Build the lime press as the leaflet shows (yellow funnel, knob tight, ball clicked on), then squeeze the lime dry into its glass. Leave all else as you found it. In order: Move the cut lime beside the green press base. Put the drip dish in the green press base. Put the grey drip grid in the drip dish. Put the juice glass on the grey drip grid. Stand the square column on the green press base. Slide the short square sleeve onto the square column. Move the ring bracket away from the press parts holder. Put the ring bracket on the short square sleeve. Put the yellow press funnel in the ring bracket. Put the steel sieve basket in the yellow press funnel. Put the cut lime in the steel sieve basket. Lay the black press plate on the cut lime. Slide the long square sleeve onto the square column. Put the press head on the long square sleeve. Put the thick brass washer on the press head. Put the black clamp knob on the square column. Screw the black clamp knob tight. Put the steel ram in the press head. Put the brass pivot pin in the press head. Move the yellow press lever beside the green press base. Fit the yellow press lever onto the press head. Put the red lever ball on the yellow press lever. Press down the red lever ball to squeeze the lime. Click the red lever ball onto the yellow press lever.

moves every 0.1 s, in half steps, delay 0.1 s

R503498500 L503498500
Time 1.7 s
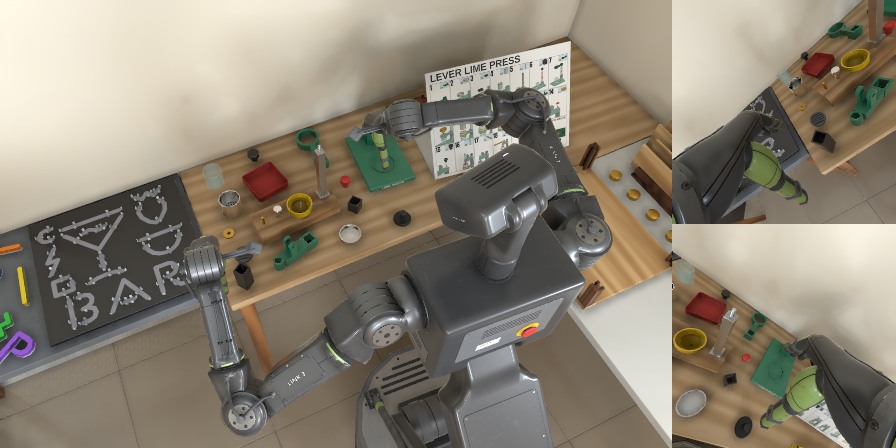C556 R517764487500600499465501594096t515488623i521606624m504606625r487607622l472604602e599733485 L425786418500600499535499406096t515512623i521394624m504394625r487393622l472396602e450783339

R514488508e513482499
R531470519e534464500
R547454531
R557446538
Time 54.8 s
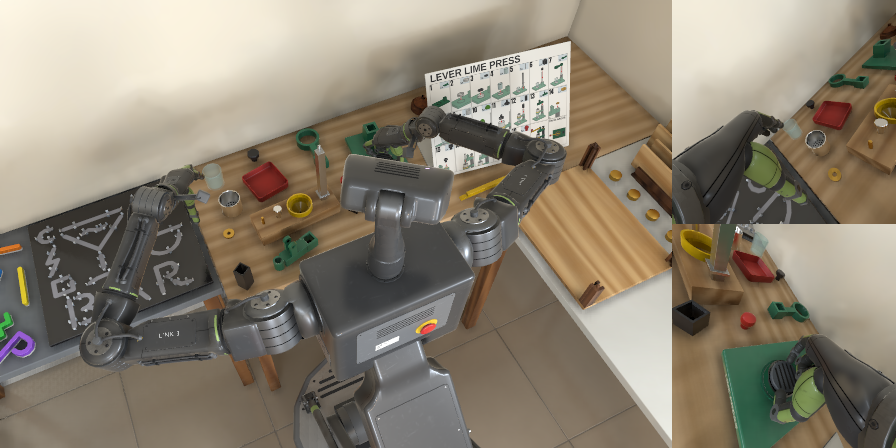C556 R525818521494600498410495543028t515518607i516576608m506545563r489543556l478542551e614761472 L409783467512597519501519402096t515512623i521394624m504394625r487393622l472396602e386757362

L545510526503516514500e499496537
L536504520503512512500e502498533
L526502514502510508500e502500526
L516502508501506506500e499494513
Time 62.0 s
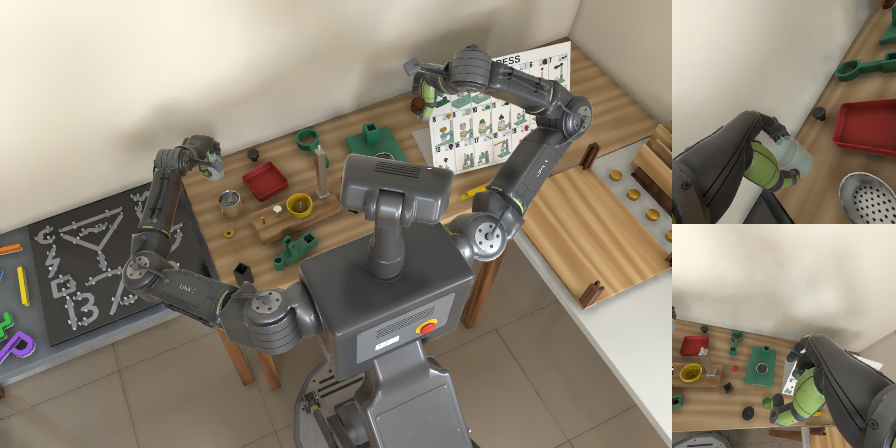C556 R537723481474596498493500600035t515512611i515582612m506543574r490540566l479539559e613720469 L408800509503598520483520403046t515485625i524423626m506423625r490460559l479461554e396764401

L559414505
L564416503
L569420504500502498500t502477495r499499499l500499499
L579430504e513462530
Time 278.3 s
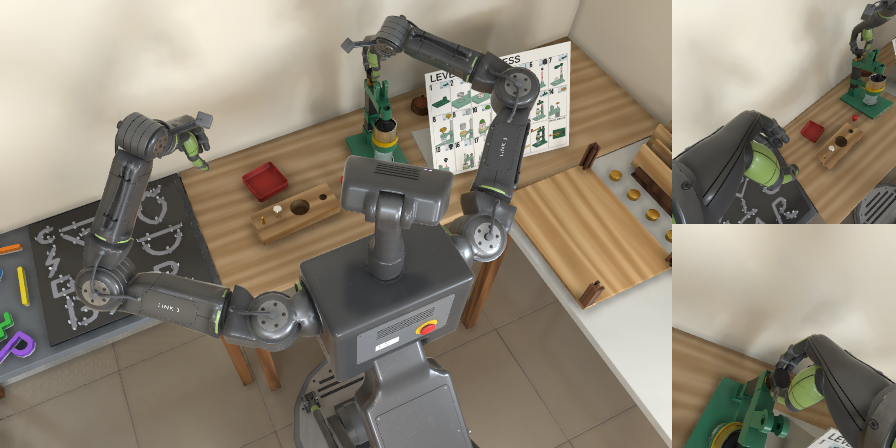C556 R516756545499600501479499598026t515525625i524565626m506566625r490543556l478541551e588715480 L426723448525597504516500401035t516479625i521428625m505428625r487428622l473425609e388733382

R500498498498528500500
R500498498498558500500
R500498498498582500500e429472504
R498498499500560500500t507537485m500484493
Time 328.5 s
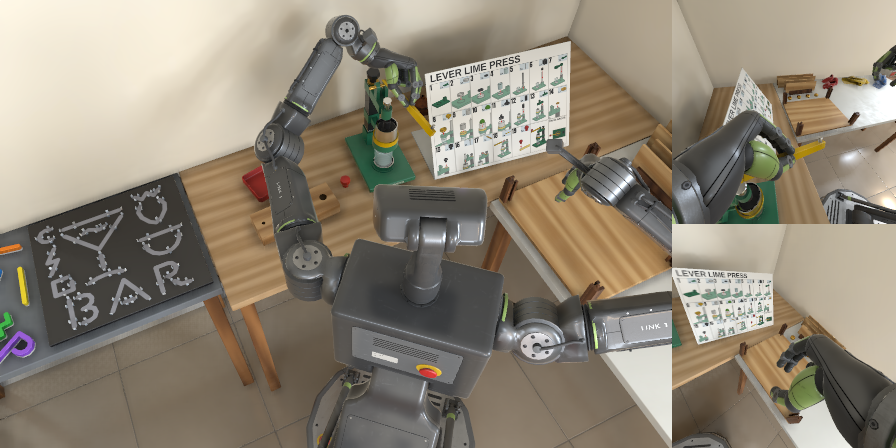C556 R610735433480597515561500579030t515524624i524570625m507569625r490541566l478539560e659718359 L535742504526577442409500458001t517463624i522451624m506444625r490457556l478459551e462743471

L488532505
L496520502
L498504500
hold
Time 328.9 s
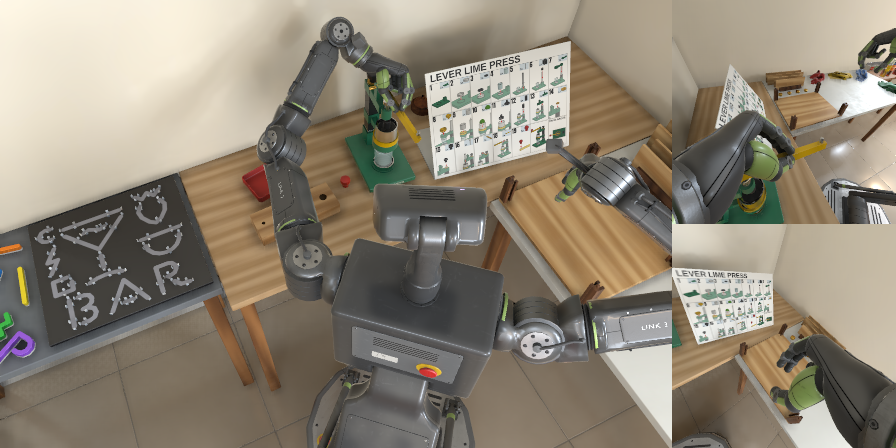C556 R610735433480597515561500579030t515524624i524570625m507569625r490541566l478539560e659717359 L531747505522576439406500467001t516464624i523451624m506444625r490457556l478459551e463745471

hold
hold
L494512478504492500500i500500501m500511494
L489528457506484498500
L482536445506480496500t495488496m499510495
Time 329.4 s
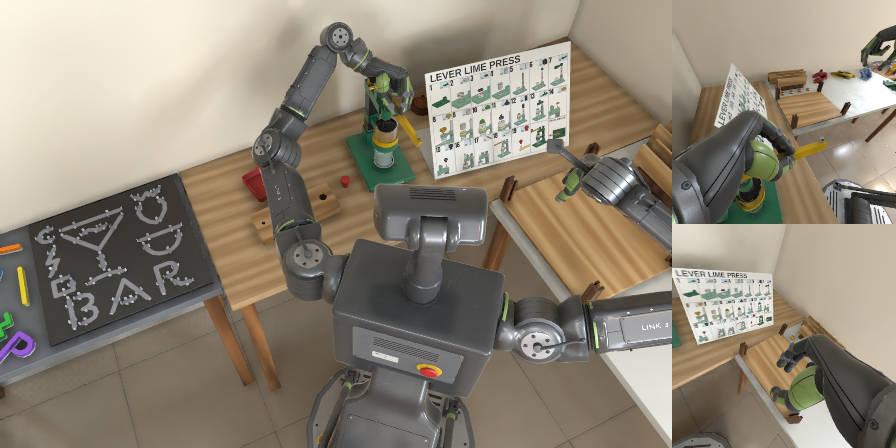C556 R610735433480597515561500579030t515524624i524570625m507569625r490541566l478539560e659717358 L531750503524577441407501463001t516464624i523451624m507444625r490457556l478459551e460747471

L482538441506476494500
L486540439508476493500
L488542439508476495500i499504498
L490546443508476495500e418512440
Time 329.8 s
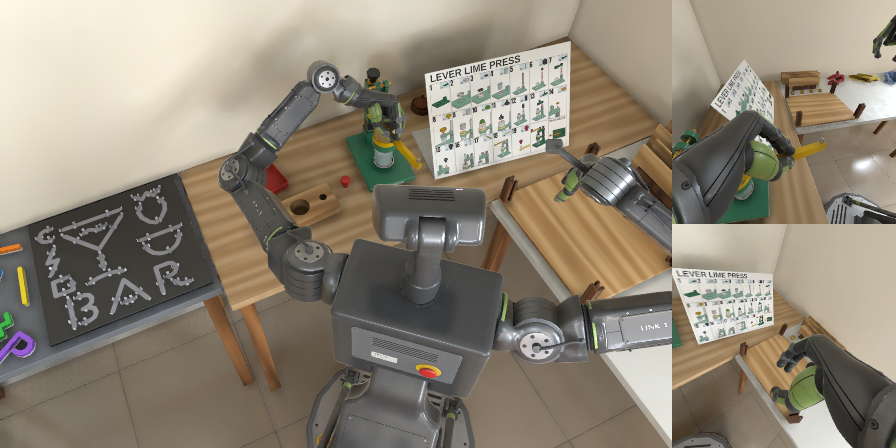C556 R610735433480597515561500579030t515524624i524570625m507569625r490541566l478539560e659717358 L528759490537579451415507447001t515464624i523451625m506444625r490457556l478459551e440758461

L490548449508476493500e430506441
L493550458506476494500e442508444
L496550468506476496500e450500449
L498554476506476496500
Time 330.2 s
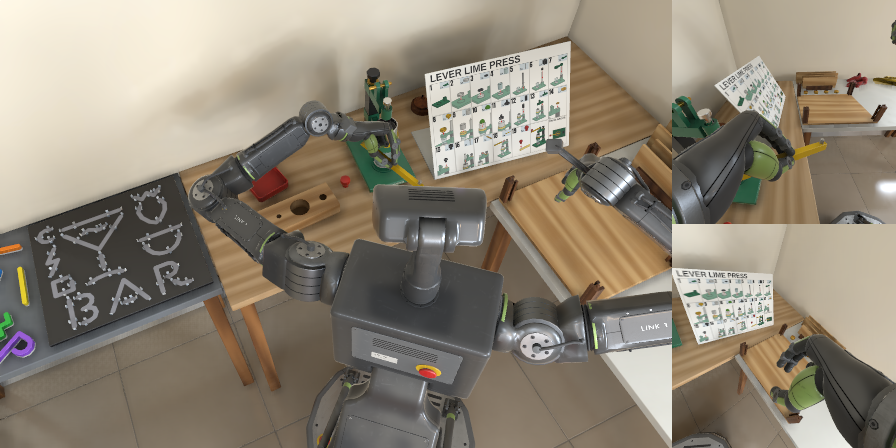C556 R610735433480597515561500579030t515524624i524570625m507569625r490541566l478539560e659717359 L527770481548580464427513433000t514464624i522454623m506444625r490457556l478459551e424760449

L503554484508478495500
L505556492508478495500
L506558498506478496500
L506558504506478496500i500500499m500511494
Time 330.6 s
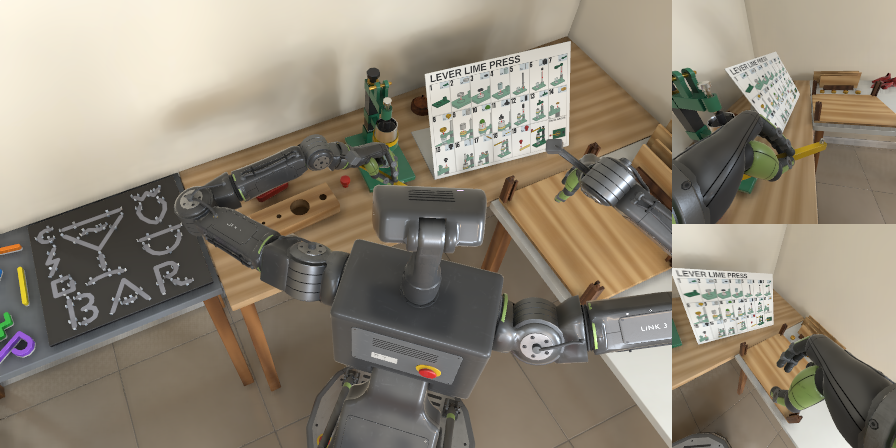C556 R610735433480597515561500579030t515524624i524570625m507569625r490541566l478539560e659717359 L527783478556580477441519422000t514464624i522454623m506444625r490457556l478459551e417760440

L509558509506478496500
L511560513506478496500
L511558515508480495500
L509556515508480495500
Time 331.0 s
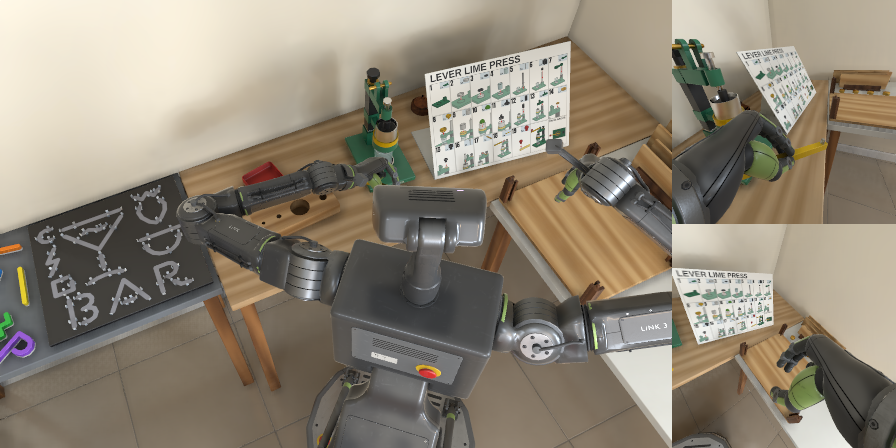C556 R610735433480597515561500579030t515524624i524570625m507569625r490541566l478539560e659717359 L530797481561578490454525414001t514465624i522453623m506444625r490457556l478459551e417766438

L507554514506480498500
L507550512506484498500
L507546512504486498500
L503538508
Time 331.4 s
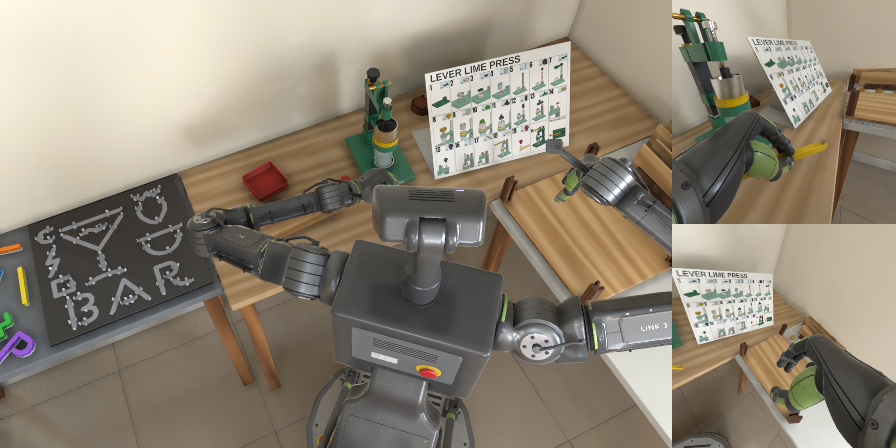C556 R610735433480597515561500579030t515524624i524570625m507569625r490541566l478539560e659717359 L532809484564577501466529411001t514465624i522453623m506444625r490457556l478459551e420777436

L500528502502496500500
L500522500
L500520500
L500518500
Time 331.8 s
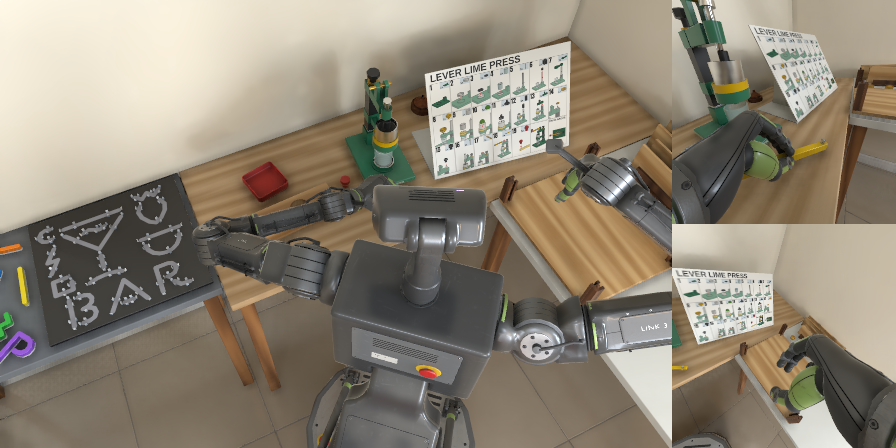C556 R610735433480597515561500579030t515524624i524570625m507569625r490541566l478539560e659717359 L532815484564577503469530410001t514465624i522453623m506444625r490457556l478459551e422783434

L500516500
L500514500t498486495i500500501
L500514500
L500512500
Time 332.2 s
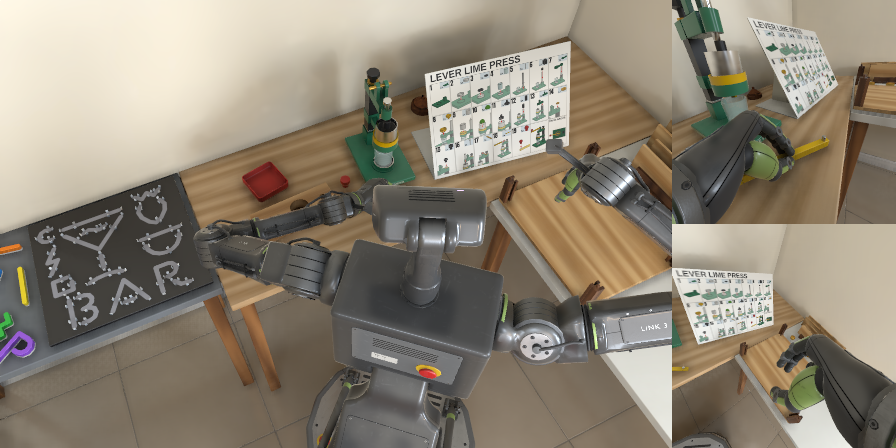C556 R610735433480597515561500579030t515524624i524570625m507569625r490541566l478539560e659717359 L532819484564577503469530410001t514465624i522453623m506444625r490457556l478459551e423785433

L500508500
hold
hold
hold
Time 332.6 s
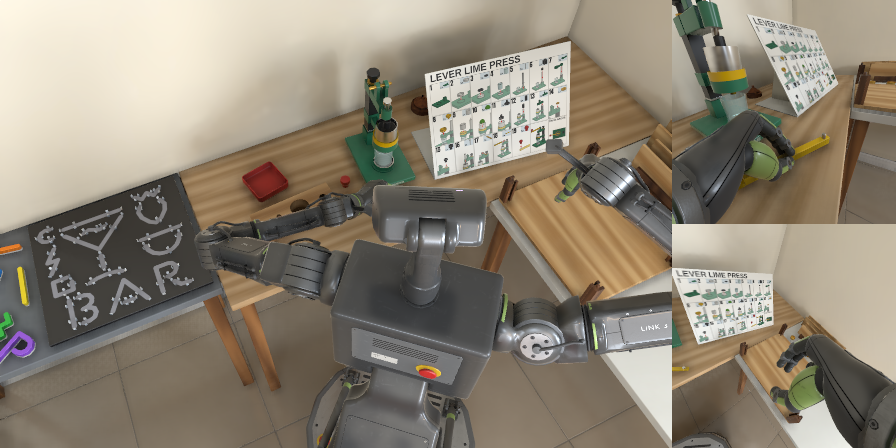C556 R610735433480597515561500579030t515524624i524570625m507569625r490541566l478539560e659717359 L532820484564576503469530410001t514465624i522454623m506444625r490457556l478459551e423786432

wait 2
Lt500493498m499506497
L498500500t499500500m500501500
Lt500502500i500498500m500498500
Lt500504500i500496500m500496500
Lt500510500i501481502m500490499r500501502l500501501
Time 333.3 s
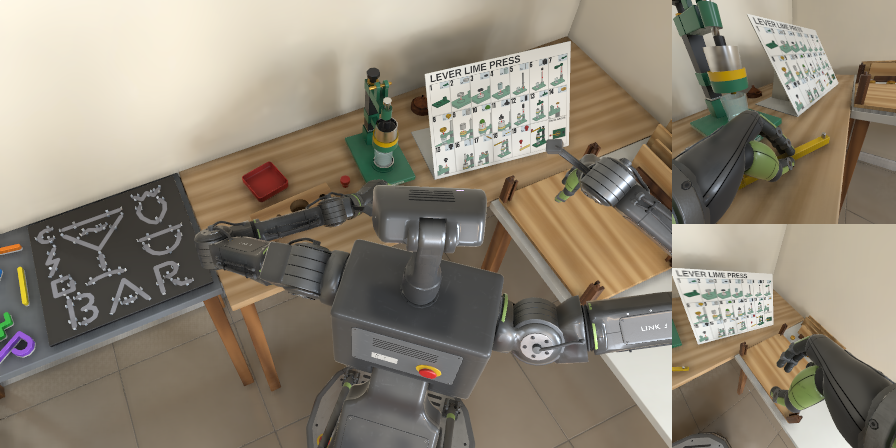C556 R610735433480597515561500579030t515524624i524570625m507569625r490541566l478539560e659717359 L532820484564577503469530410004t514466624i522452624m506442626r490457556l478459551e423786432

L496494498t501516500i502475501m500481499r500500504l501502505
L478472498t501512500i501476501m500486500r500501504l500501504
L462450497500498502500t501506500i500488500m500493500r500503504l500501503
L474454498499494514500r500502504l500501504
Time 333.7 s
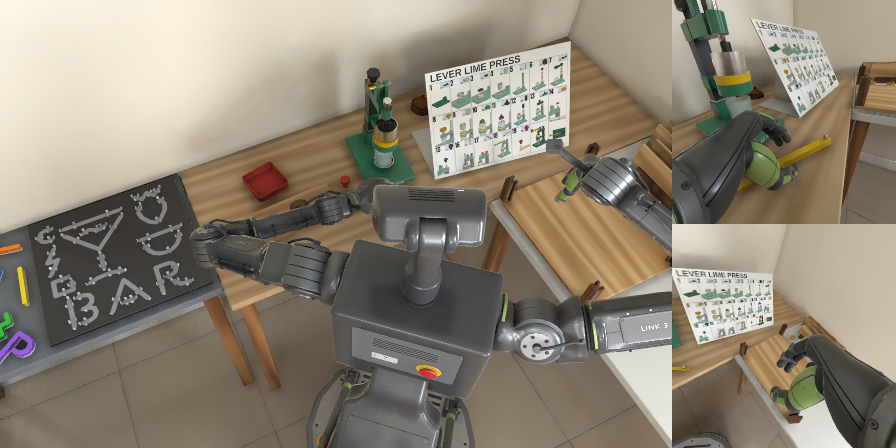C556 R610735433480597515561500579030t515524624i524570625m507569625r490541566l478539560e659717359 L529817484564577504469530410039t515481625i524427625m506425625r490458560l478460555e421783432

L498474500494490526500r500502504l501501504
L514488501492488533500i500501500r500500502l501500504
L520492501492486535500r500500502e552518555
L520494501492486535500
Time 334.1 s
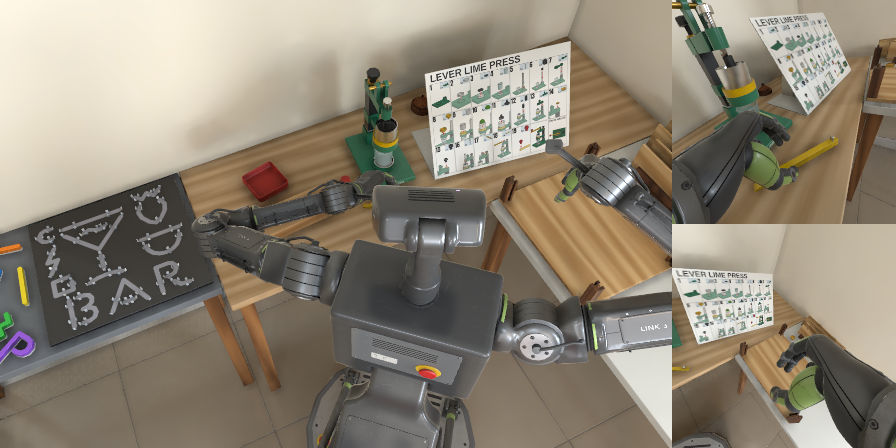C556 R610735433480597515561500579030t515524624i524570625m507569625r490541566l478539560e659717359 L528812484547588505471520406040t515481625i523426625m506426625r490460564l479461559e422780437

L520496501492486535500r500500502
L520498501492486535500
L520496503492486535500
L518496501494486532500
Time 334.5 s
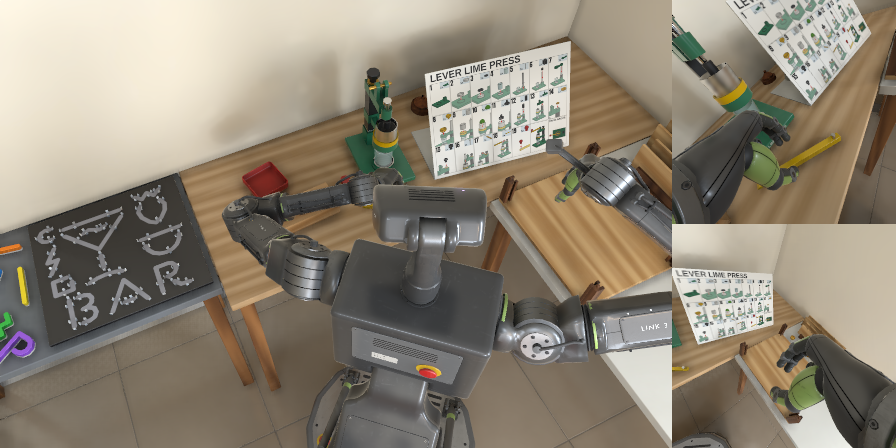C556 R610735433480597515561500579030t515524624i524570625m507569625r490541566l478539560e659717359 L532811485523597503478508403040t515481625i523426625m506426625r490460566l479461560e438784450

L516496501494488530500
L512498501496490524500
L508498499497494516500
L502498500499498508500
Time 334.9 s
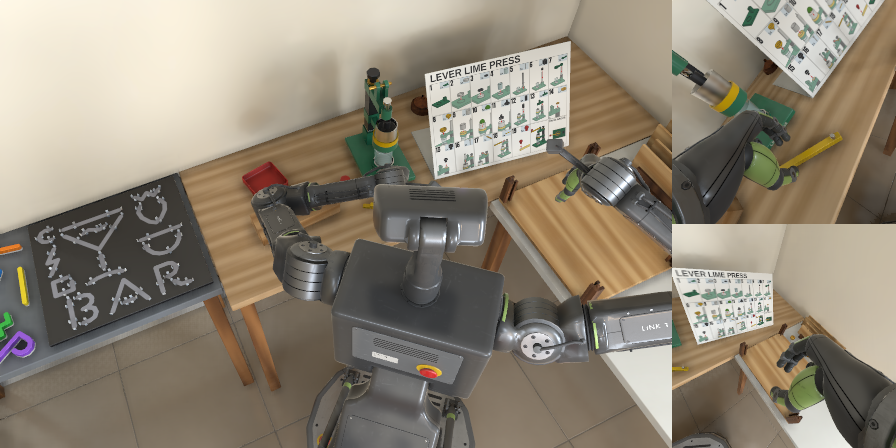C556 R610735433480597515561500579030t515524624i524570625m507569625r490541566l478539560e659717359 L534811485502600501485501401040t515481625i523426625m506426625r490460566l479461560e454784459

hold
hold
L498498498
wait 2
L496512498t500494500i500504500m500505500
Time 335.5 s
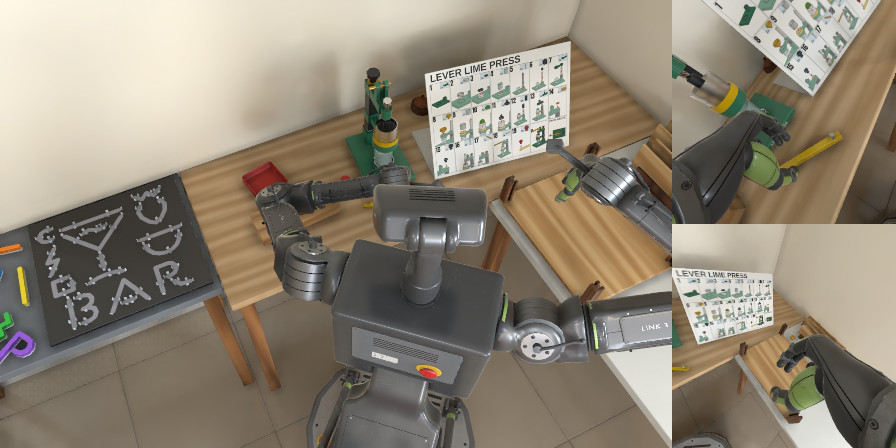C556 R610735433480597515561500579030t515524624i524570625m507569625r490541566l478539560e659717359 L534811485500600500485500401040t515481625i523426625m506426625r490460566l479461560e457784460

L494524498
L494530498500498498500i500504500
L496528498t500495500i500504500m500505500
L498526498t500495500i500504500
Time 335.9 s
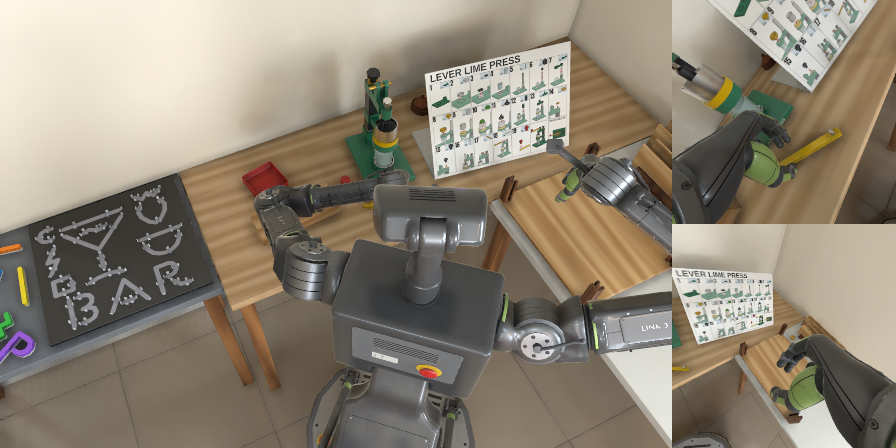C556 R610735433480597515561500579030t515524624i524570625m507569625r490541566l478539560e659717359 L534816485501600500486500401030t515475625i523430625m506430625r490460566l479461560e455786458

L498524500i500504500m500505500
L498520500t500495500i500504500m500505500
L498512498t500496500i500504500m500505500
Lt500495500i500504500m500505500
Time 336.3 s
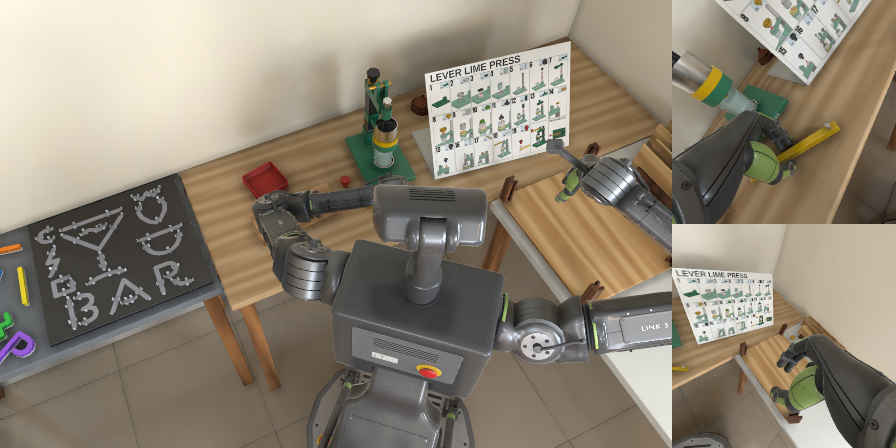C556 R610735433480597515561500579030t515524624i524570625m507569625r490541566l478539560e659717359 L534821485501600500486500401020t515470625i523435625m506436625r490460566l479461560e454788457

L498500500t500495500i500504500m500505500
Lt500495500i500504500m500505500
Lt500497500i500504500m500502500
Lt500500499i500504500m500499499
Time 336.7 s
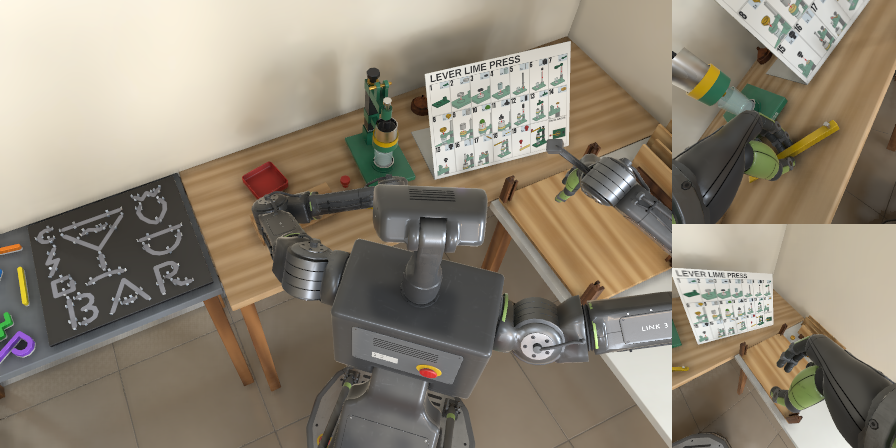C556 R610735433480597515561500579030t515524624i524570625m507569625r490541566l478539560e659717359 L534822485501600500486500401010t515466625i524440625m506441626r490460566l479461560e454788456

Lt500498499i500501500m500501499
Lt500491497i500502499m500505498r500499499l500500499
Lt501484496i499504498m500507498r500500497l500500497
Lt501481494i499506498m499508497
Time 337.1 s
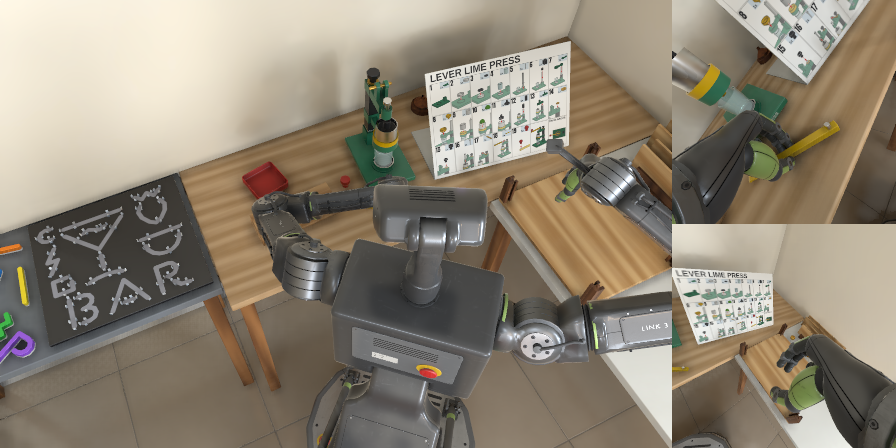C556 R610735433480597515561500579030t515524624i524570625m507569625r490541566l478539560e659717359 L533822485501600500486500401008t515465624i524441625m507442625r490460566l479461559e454788456

Lt501483494r500500497l501500497
L500494498i499507497m499509496r500500497l501499497
L500470498r500500497e505482514
L498440500500502500500i498508497r500500497l500500498
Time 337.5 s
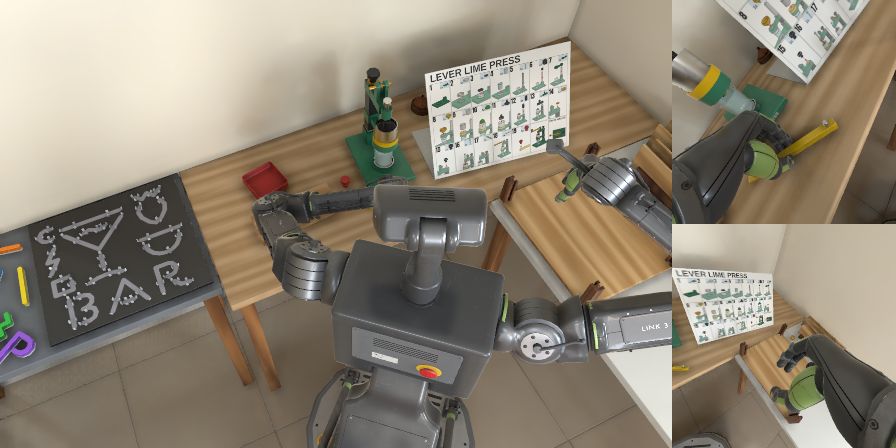C556 R610735433480597515561500579030t515524624i524570625m507569625r490541566l478539560e659717359 L534821485501600500486500401007t515463624i524441625m506441625r490460562l479460555e454788456

L496418506498514498500r500500497l500500498
L497406512498526496500
L495400518498532496500r500499498l500499498
L495400520496536496500
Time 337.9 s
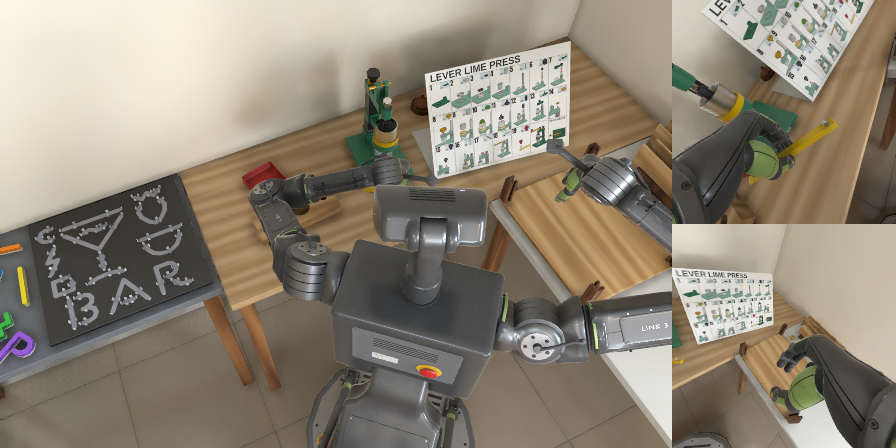C556 R610735433480597515561500579030t515524624i524570625m507569625r490541566l478539560e659717359 L533803487502600499473499404007t515463624i523441625m506442625r490460559l479460553e453780461

L495400520496536496500
L497400518498536494500t501485495r499499499l500499499
L495400520498536494500
L495400520496538494500
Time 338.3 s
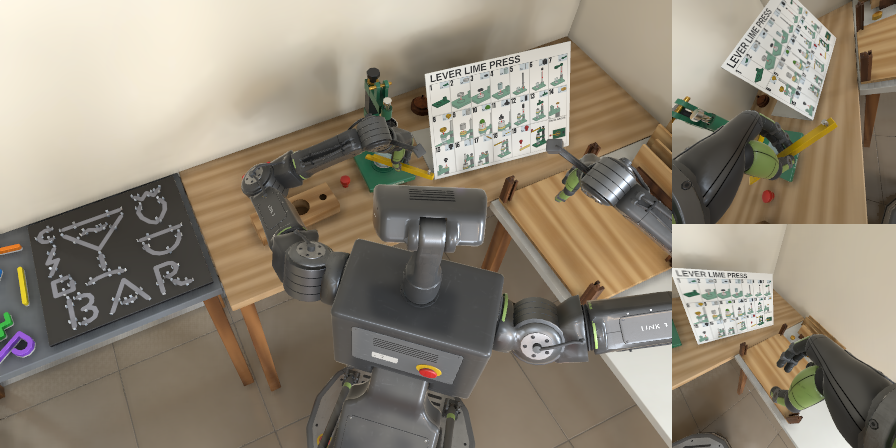C556 R610735433480597515561500579030t515524624i524570625m507569625r490541566l478539560e659717359 L533781492505600495448498415007t515463624i523441625m506442625r490459557l478459552e451770464

L495400520496538494500r500499499
L495400518498536496500
L497402518498536496500
L497402518498538494500
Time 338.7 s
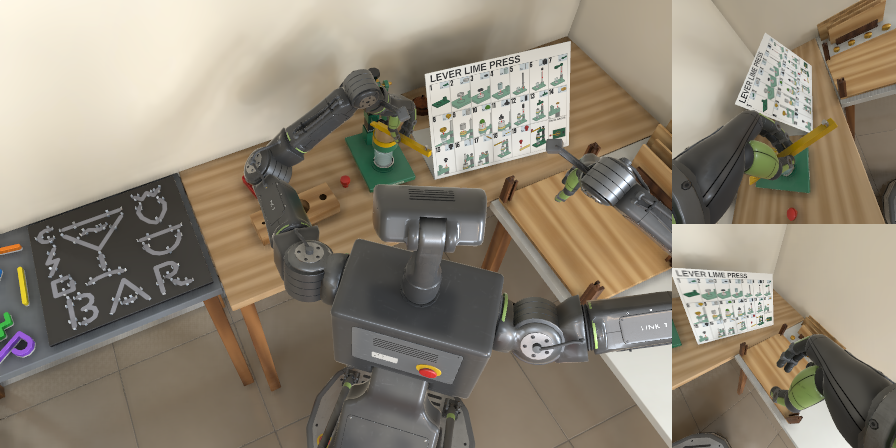C556 R610735433480597515561500579030t515524624i524570625m507569625r490541566l478539560e659717359 L532760496506599490426498433007t515464624i523441625m506442625r490458556l478458551e454759468

L495412518496538494500
L495430520498536496500
L498464522498534496500
L497498520498530496500
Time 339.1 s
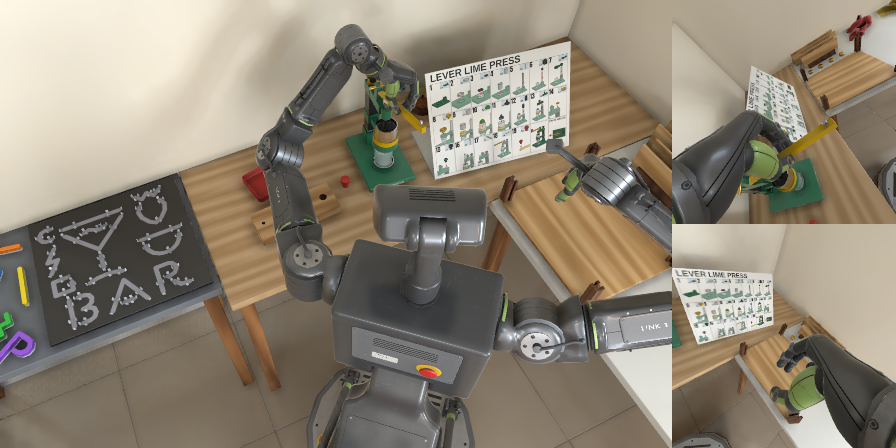C556 R610735433480597515561500579030t515524624i524570625m507569625r490541566l478539560e659717359 L532743501506599485410499456007t515464624i523441625m506442625r490458556l478458551e461749471

L495522514498518496500
L495530508500506498500
L494520504
hold
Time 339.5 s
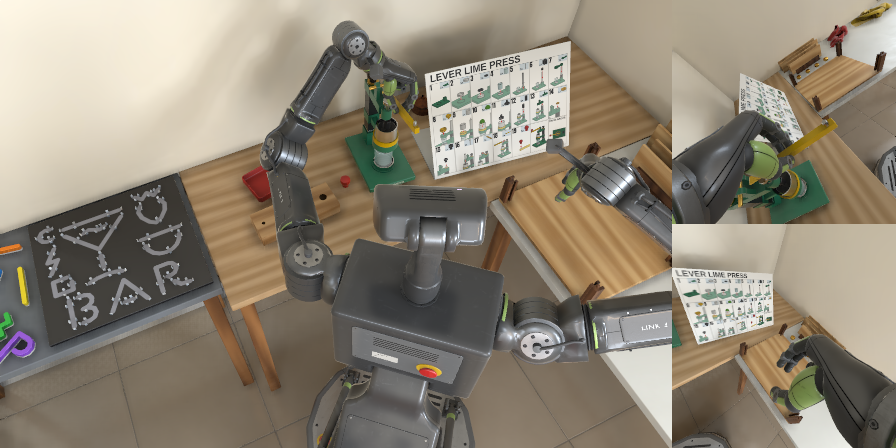C556 R610735433480597515561500579030t515524624i524570625m507569625r490541566l478539560e659717359 L532748504506598483406500467007t515464624i523441625m506442625r490458556l478458551e463750472

hold
hold
hold
L496506506498504500500
L495514512498508498500
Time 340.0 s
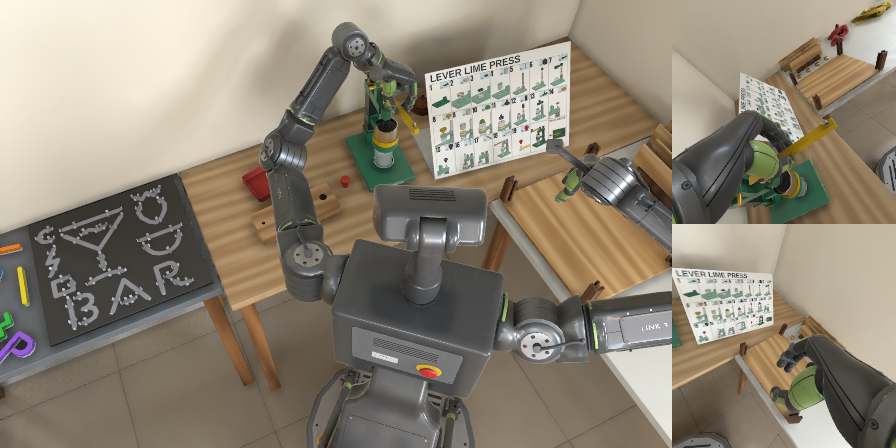C556 R610735433480597515561500579030t515524624i524570625m507569625r490541566l478539560e659717359 L531748505506598483406500467007t515464624i523441625m506442625r490458556l478458551e463751471

L493512515498506498500
L493504513500504500500i499507498m499510496r500499499
L493500511
L495498508
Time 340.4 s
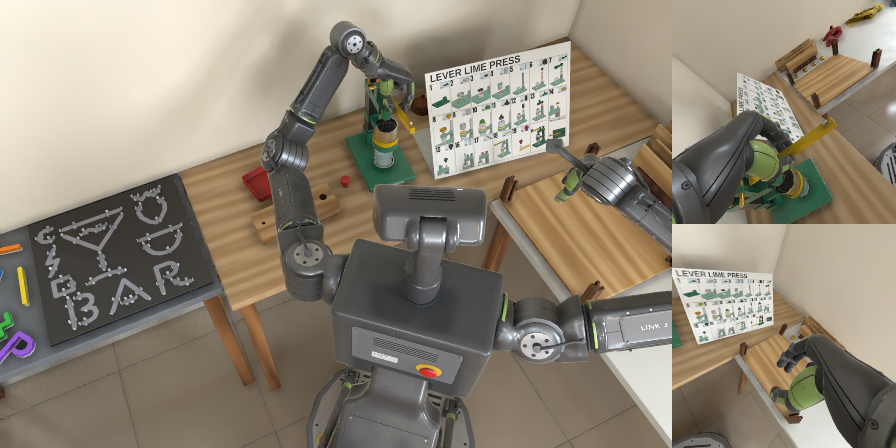C556 R610735433480597515561500579030t515524624i524570625m507569625r490541566l478539560e659717359 L530751508506598482404500471007t515464624i523441625m506442625r490458556l478458551e464752472

L496498506
hold
hold
hold
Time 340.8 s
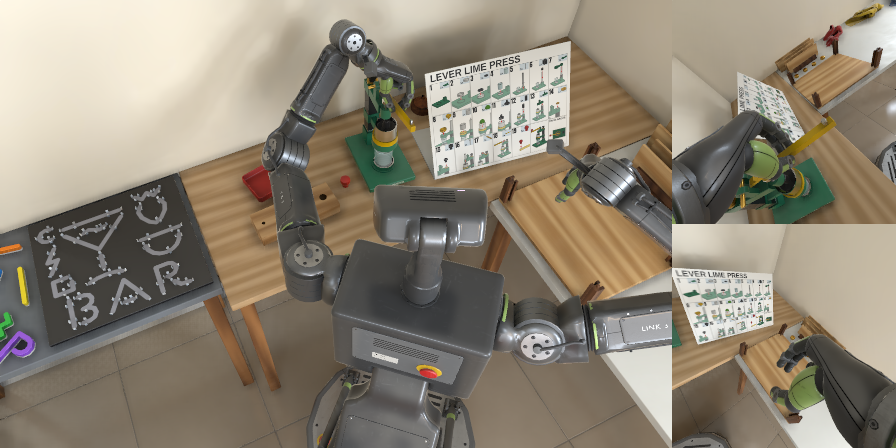C556 R610735433480597515561500579030t515524624i524570625m507569625r490541566l478539560e659717359 L530751509506598482404500471007t516464625i523441625m505442625r490457556l478458551e464751472

hold
L493500509t499485495m500509495
L489502519
L489504521
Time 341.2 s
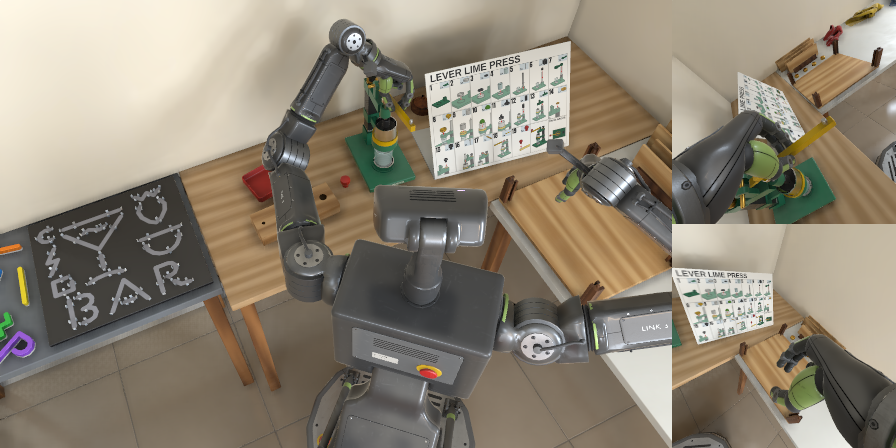C556 R610735433480597515561500579030t515524624i524570625m507569625r490541566l478539560e659717359 L530751510506598482404500472007t517464625i523441625m506443625r490457556l478458551e464751472

L489506521502498500500
L489506515506498502500t495486495i499508497
L491506509508498503500
L492506505510498503500
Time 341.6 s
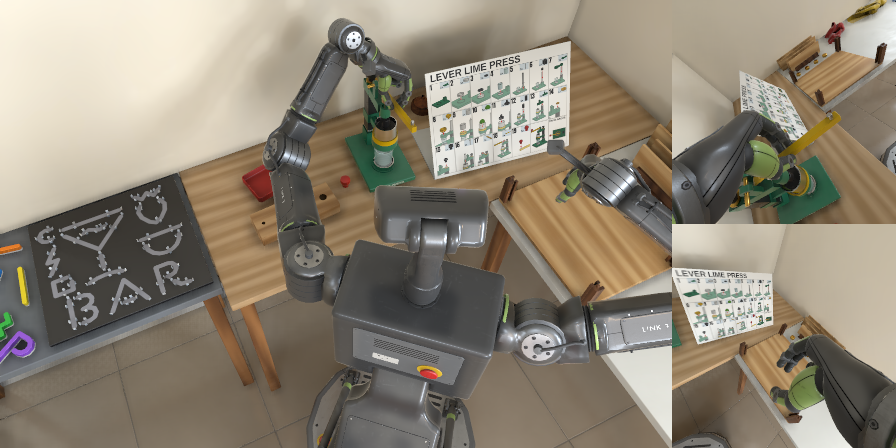C556 R610735433480597515561500579030t515524624i524570625m507569625r490541566l478539560e659717359 L529752512505599484404500471007t518463625i523441625m506443625r490457556l478458551e465751472

L494506502510498503500
L494506504510498503500
L494506504510500503500e488500497
L492508505510500503500t494486495
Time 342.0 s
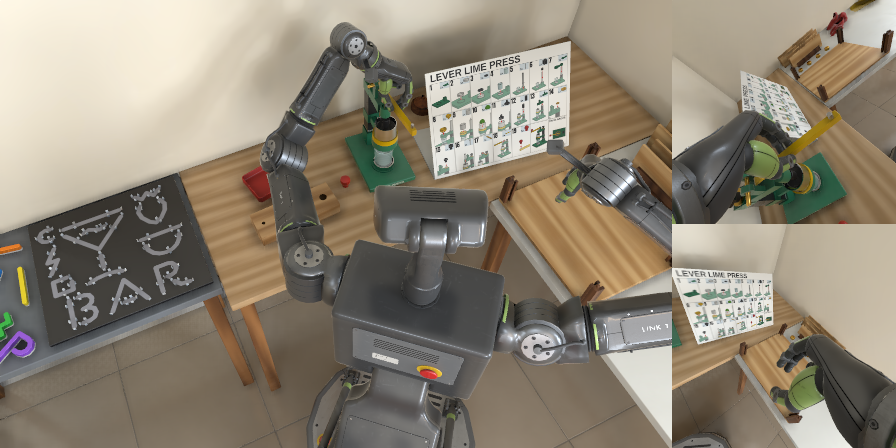C556 R610735433480597515561500579030t515524624i524570625m507569625r490541566l478539560e659717359 L529753512503600492404500471007t518464625i524441625m506443625r490457556l478458551e463752471

L492508505510498503500
L492508505508498503500
L492506505508498503500
hold
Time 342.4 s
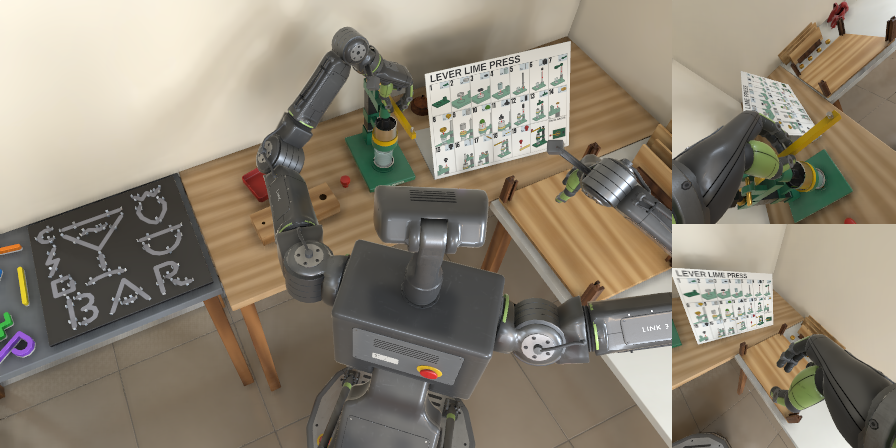C556 R610735432480597515561500579030t515524624i524570625m507569625r490541566l478539560e659717359 L529754512501600498404500472007t517464625i524441625m506443625r490457556l478458551e461752471

hold
hold
Lt494486494
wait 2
L494504502
L496504498
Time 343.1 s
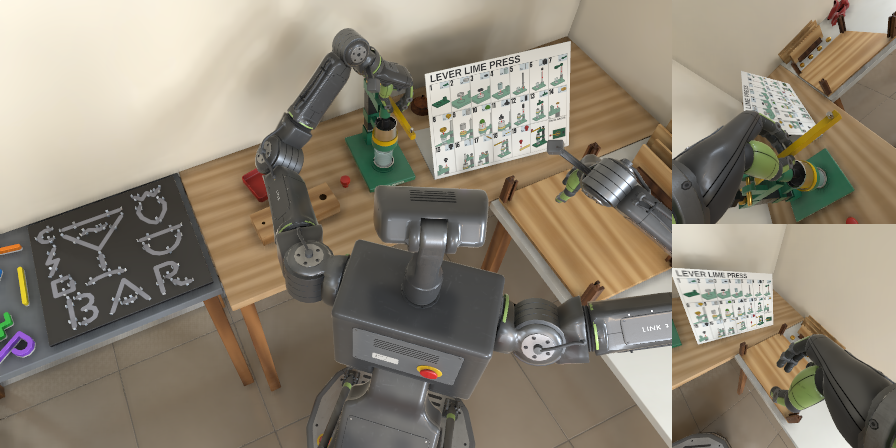C556 R610735433480597515561500579030t515524624i524570625m507569625r490541566l478539560e659717359 L529754512500600500404500471007t516464624i523441625m506443624r490457556l478458551e461752471

L496502498
hold
hold
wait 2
L496498502498500500500
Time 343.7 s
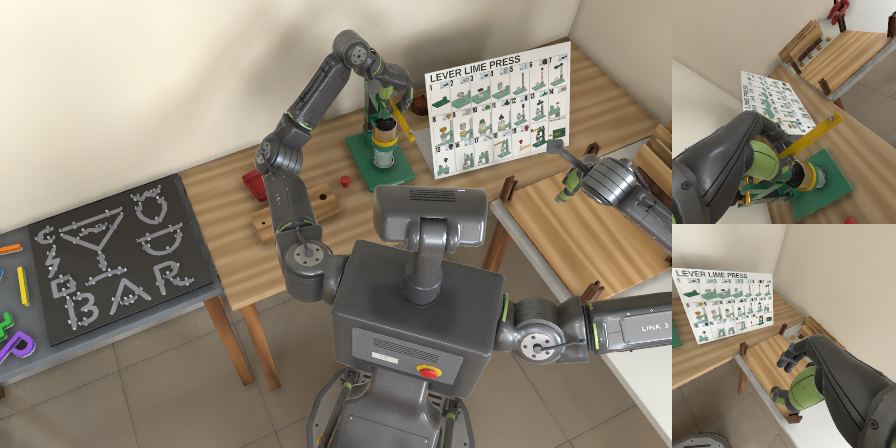C556 R610735433480597515561500579030t515524624i524570625m507569625r490541566l478539560e659717359 L529754511500600500404500471007t515464624i523442625m506443624r490457556l478458551e460753471

hold
L496496502496500500500
L494496502496502500500
L494496500496502500500
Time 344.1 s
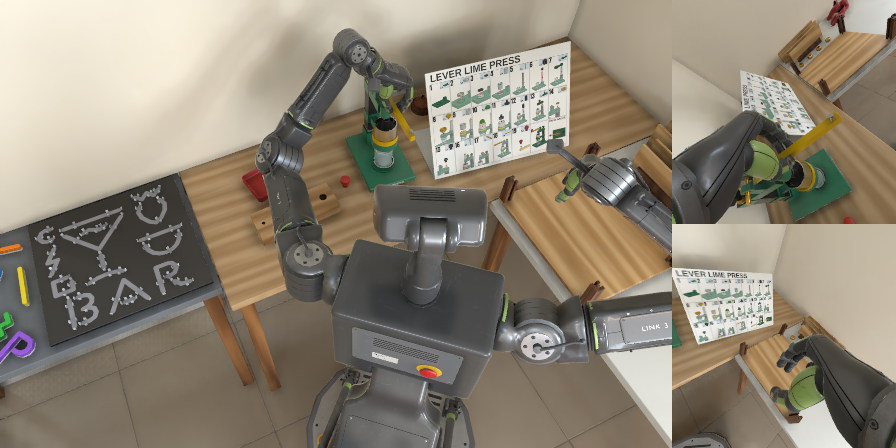C556 R610735433480597515561500579030t515524624i524570625m507569625r490541566l478539560e659717359 L529754511500600498404499471007t515464624i523442625m506443624r490457556l478458551e461752471

L496494500496500498500
L496494502496500498500
L496494502496500500500
L496494500496500500500
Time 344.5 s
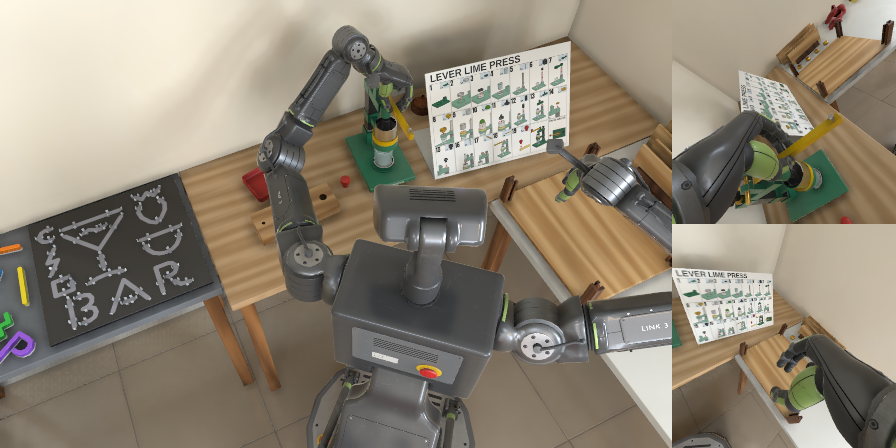C556 R610735433480597515561500579030t515524624i524570625m507569625r490541566l478539560e659717359 L529753511500600495404499472007t515465624i523442625m506443624r490457556l478458551e462752471

L496494500496500498500
L496494500496500498500
L496494500496500498500
L496494500496500500500
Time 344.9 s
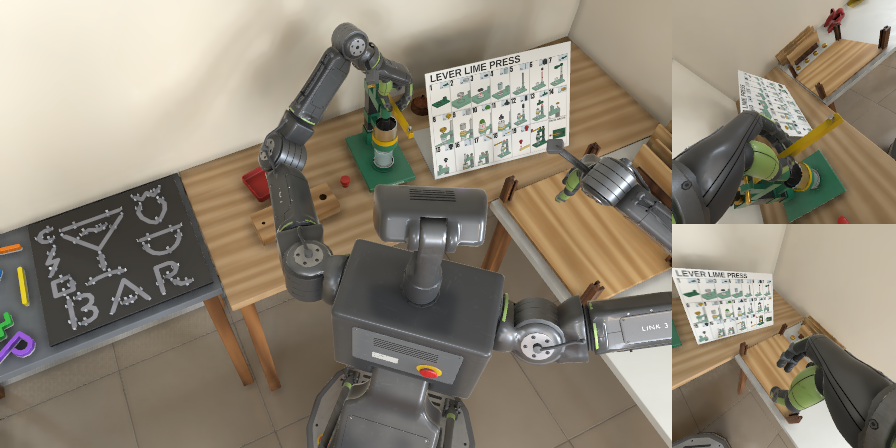C556 R610735433480597515561500579030t515524624i524570625m507569625r490541566l478539560e659717359 L529753511501600491404498472007t515465624i523442625m506443624r490457556l478458551e463751471

L496492500496502500500
L496492500496502498500
L496494500496500498500
L496494500496500500500
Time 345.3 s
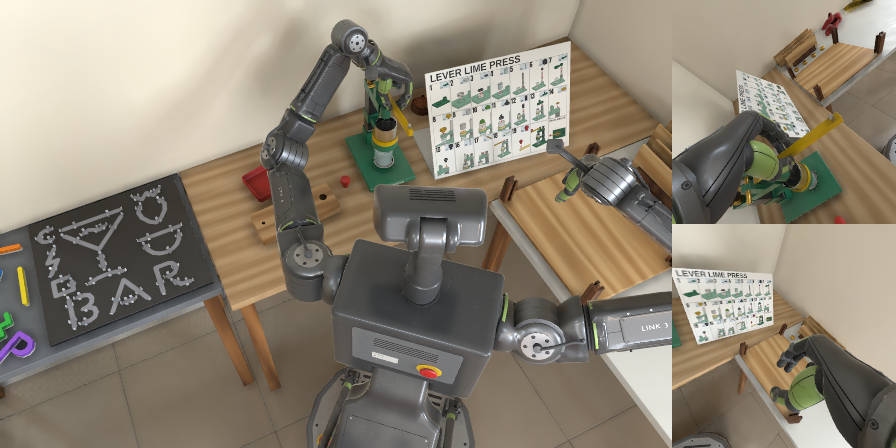C556 R610735433480597515561500579030t515524624i524570625m507569625r490541566l478539560e659717359 L529752511501599488404498473007t515465624i523442625m506443624r490457556l478458551e464750472

L496494500496500500500
L496494500496500498500
L496494500496502498500
L496496504
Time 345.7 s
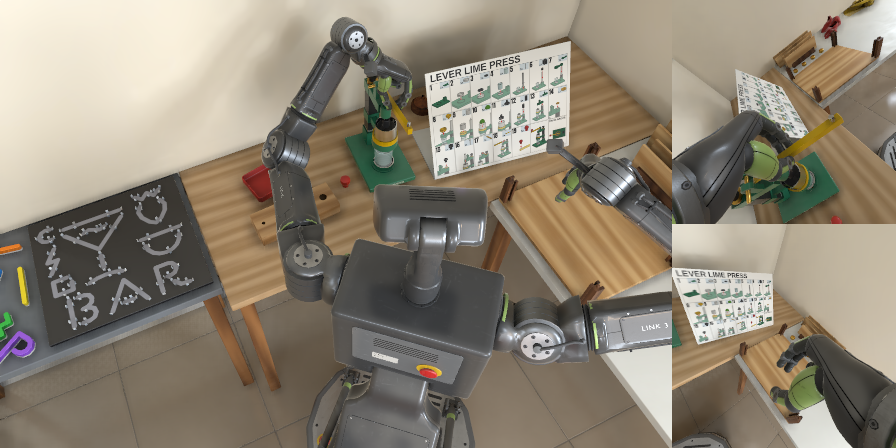C556 R610735433480597515561500579030t515524624i524570625m507569625r490541566l478539560e659717359 L528751511501599485404497473007t515465624i523442625m506443624r490457556l478458551e465749472

L494498506498500500500
L493498509
L493500513
hold
